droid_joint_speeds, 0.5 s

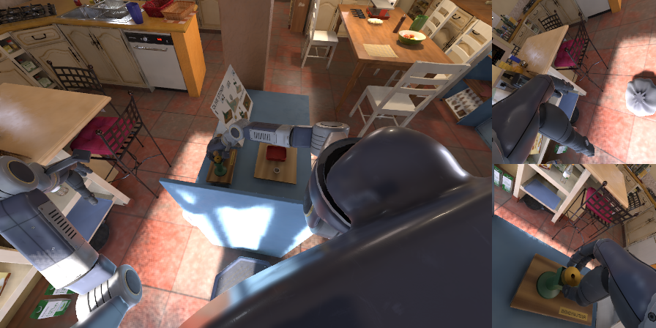R joints 52 61 -100 69 81 -36 -25, 564 -217 993, 0 -1 -100, 77 63 -1, 29, tips 15 25 124, 24 69 126, 6 68 125, -10 42 56, -22 42 51. L joints 0 37 -1 101 0 -101 1, 545 190 1209, 0 0 -100, -100 0 0, 96, tips 15 12 123, 21 -106 124, 4 -106 125, -13 -107 122, -28 -104 102. Torso joints 813. Base. Head -36 56. Camera 92 -42 1663, 46 -33 -83, -58 -81 0

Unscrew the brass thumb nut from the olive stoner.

[-0.53, 0.05, 0.45, -0.93, 0.82, -1.03, -2.08, 0.86, 0.000, 0.000, -0.001, 0.001, 0.002, 0.000, 0.000, 0.000, -0.001, 0.000, 0.000, 0.000, 0.000, 0.000, 0.000, 0.00, 0.00, 0.00, 0.00, 0.00, 0.00, 0.00, 0.00, 0.000, 0.000, 0.000, 0.000, 0.000, 0.000, 0.000, 0.000, 0.000, 0.000, 0.000, 0.000, 0.000, 0.000, 0.000, -0.002, 0.000, 0.000, 0.000, 0.00, 0.00]
